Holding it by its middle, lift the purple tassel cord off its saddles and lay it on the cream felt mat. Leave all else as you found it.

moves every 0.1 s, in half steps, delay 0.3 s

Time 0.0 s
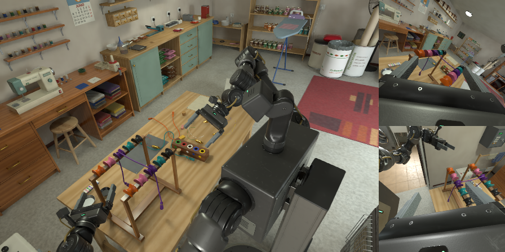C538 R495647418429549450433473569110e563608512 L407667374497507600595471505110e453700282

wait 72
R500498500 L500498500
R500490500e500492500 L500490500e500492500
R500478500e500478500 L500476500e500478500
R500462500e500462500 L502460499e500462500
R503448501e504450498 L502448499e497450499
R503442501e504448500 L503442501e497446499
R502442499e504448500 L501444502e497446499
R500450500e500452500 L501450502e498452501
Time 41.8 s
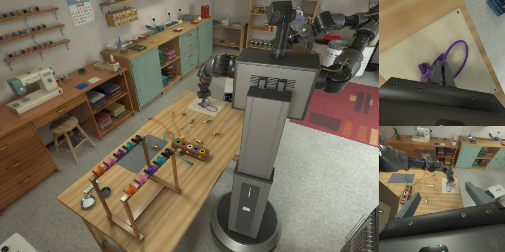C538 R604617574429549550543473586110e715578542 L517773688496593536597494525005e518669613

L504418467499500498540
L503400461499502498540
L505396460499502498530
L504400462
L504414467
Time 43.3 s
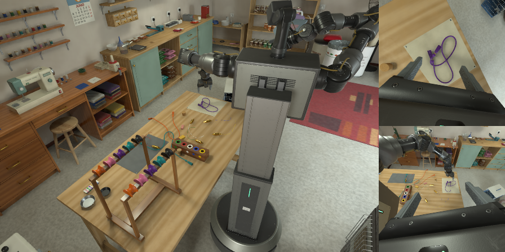C538 R604617574429550550543473586110e715578542 L518738674497593536597494524093e485639611

hold
hold
hold
hold
hold
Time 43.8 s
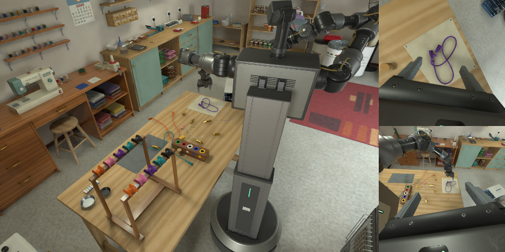C538 R604617574429549550543473586110e715578542 L518738674497593536597494524093e485639611

hold
hold
hold
hold
hold
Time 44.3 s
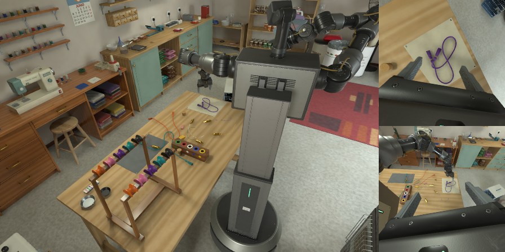C538 R604617574429549550543473586110e715578542 L518738674497593536597494524093e485639611

hold
hold
hold
hold
hold
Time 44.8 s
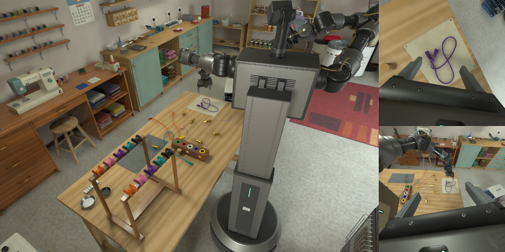C538 R604617574429549550543473586110e715578542 L518738674497593536597494524093e485639611

hold
hold
hold
hold
hold
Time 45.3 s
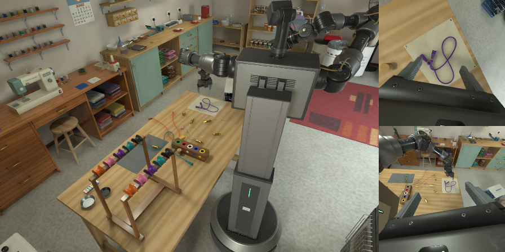C538 R604617574429549550543473586110e715578542 L518738674497593536597494524093e485639611

hold
hold
hold
hold
hold
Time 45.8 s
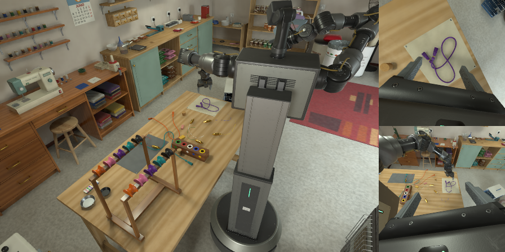C538 R604617574429549550543473586110e715578542 L518738674497593536597494524093e485639611

hold
hold
hold
hold
hold
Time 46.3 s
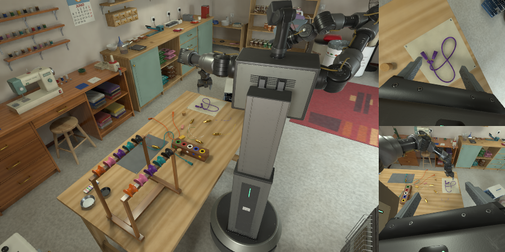C538 R604617574429549550543473586110e715578542 L518738674497593536597494524093e485639611

hold
hold
hold
hold
hold
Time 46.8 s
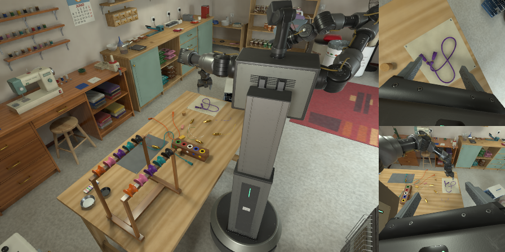C538 R604617574429549550543473586110e715578542 L518738674497593536597494524093e485639611

hold
hold
hold
hold
hold
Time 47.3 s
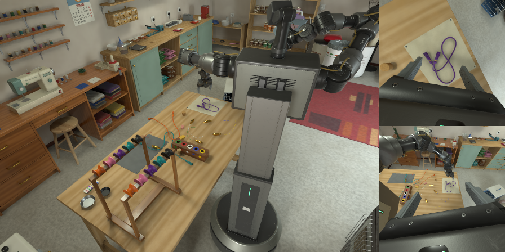C538 R604617574429549550543473586110e715578542 L518738674497593536597494524093e485639611

hold
hold
hold
hold
hold
